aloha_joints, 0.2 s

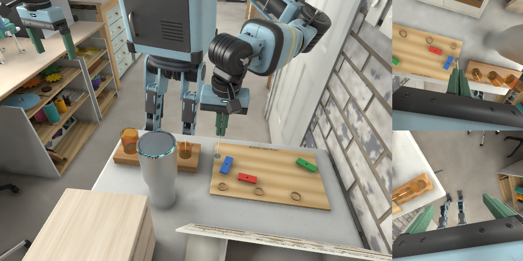R joints 97 38 -88 107 91 -92 70, 418 -155 331, 0 0 -100, 0 -100 0, 110. L joints 56 56 -53 98 69 -93 46, 442 369 210, 2 -1 -100, 22 -98 1, 1. Torso joints 520. Base. Camera 915 471 620, -71 -26 -65, -35 94 2
[0.973, 0.986, -0.920, 1.709, 1.205, -1.628, 0.808, 0.01, 1.693, 0.658, -1.539, 1.871, 1.587, -1.604, 1.214, 1.00, 0.520, 0.000, 0.000, 0.000]

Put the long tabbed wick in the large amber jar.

[1.000, 0.886, -0.941, 1.759, 1.173, -1.687, 0.934, 0.00, 1.692, 0.658, -1.539, 1.871, 1.587, -1.604, 1.214, 1.00, 0.521, 0.000, 0.000, 0.000]
